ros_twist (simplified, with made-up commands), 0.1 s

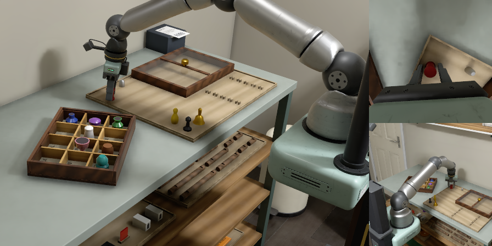R 728 110 29, 7 4 -100, 50 -86 0, 38. Camera -344 1392 834, 46 -75 -47, -83 -56 8

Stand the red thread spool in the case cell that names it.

twist: {linear: {x: 0.000, y: 0.000, z: 0.000}, angular: {x: 0.00, y: 0.00, z: 0.00}}
gripper: {position: 0.000}
